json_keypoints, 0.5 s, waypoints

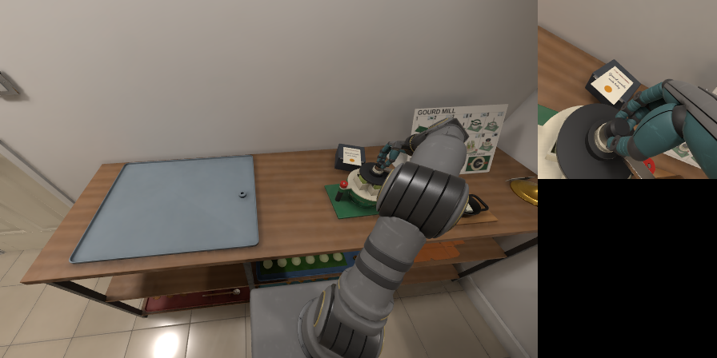R 478 -289 204, 1 19 -98, 96 -26 -4, 17, tips 13 24 105, 20 56 105, 6 52 105. Base. Head -6 47. Camera 19 150 662, 68 -7 -73, -10 -99 0
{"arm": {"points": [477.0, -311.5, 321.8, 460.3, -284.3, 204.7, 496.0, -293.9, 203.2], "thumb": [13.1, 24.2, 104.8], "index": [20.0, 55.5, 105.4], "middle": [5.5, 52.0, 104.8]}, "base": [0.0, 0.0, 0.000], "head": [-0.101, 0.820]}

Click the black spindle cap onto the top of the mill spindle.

{"arm": {"points": [476.9, -311.6, 321.9, 452.8, -282.3, 205.1, 503.0, -295.8, 203.0], "thumb": [13.0, 14.7, 104.9], "index": [20.2, 66.1, 105.5], "middle": [5.4, 63.5, 104.7]}, "base": [0.0, -0.2, 0.000], "head": [-0.103, 0.820]}
